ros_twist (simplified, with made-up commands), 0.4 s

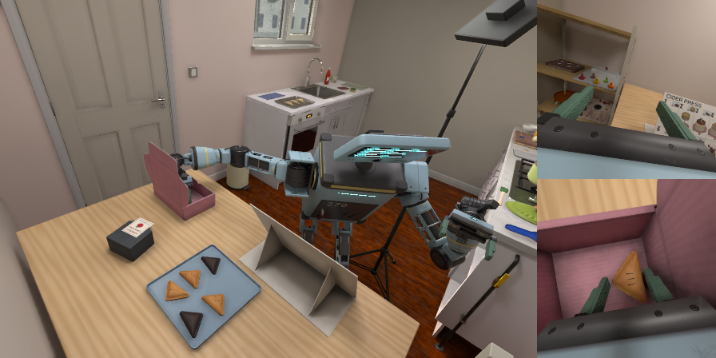R 74 -772 31, 40 22 -89, 74 -65 17, 61. L 522 192 335, 79 -60 -7, -60 -80 4, 110. Base. Camera 1074 -429 850, -84 4 -54, -1 99 10

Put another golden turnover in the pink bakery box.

right_twist: {linear: {x: -0.018, y: 0.018, z: 0.081}, angular: {x: -0.01, y: 0.01, z: 0.00}}
right_gripper: {position: 0.061}
left_twist: {linear: {x: 0.000, y: 0.000, z: 0.000}, angular: {x: 0.00, y: 0.00, z: 0.00}}
left_gripper: {position: 0.110}
cmd_vel: {linear: {x: 0.000, y: 0.000}, angular: {z: 0.000}}
